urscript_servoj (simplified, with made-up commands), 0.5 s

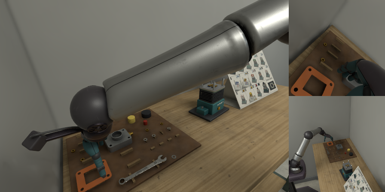R joints -30 41 32 75 -61 56 79, 527 427 103, 0 0 -100, 100 4 0, 96, tips 15 -11 123, 21 106 124, 4 105 125, -13 105 122, -28 100 104. Torso joints 594. Base. Camera 183 429 417, 82 -42 -40, -48 -87 -9
servoj([-0.5180, 0.7220, 0.5560, 1.3047, -1.0605, 0.9843, 1.3755])
rq_move(0)
set_thumb([0.015, -0.011, 0.123])
set_index([0.021, 0.106, 0.124])
set_middle([0.004, 0.105, 0.125])
set_ring([-0.013, 0.105, 0.122])
set_little([-0.028, 0.100, 0.104])
set_torso([0.594])
set_base([0.000, 0.000, 0.0000])

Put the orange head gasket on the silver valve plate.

servoj([-0.5276, 0.7974, 0.5316, 1.2667, -1.0902, 0.8933, 1.4287])
set_thumb([0.015, -0.008, 0.125])
set_index([0.021, 0.102, 0.126])
set_middle([0.004, 0.102, 0.125])
set_ring([-0.013, 0.103, 0.121])
set_little([-0.027, 0.100, 0.104])
set_base([0.000, 0.000, -0.0001])
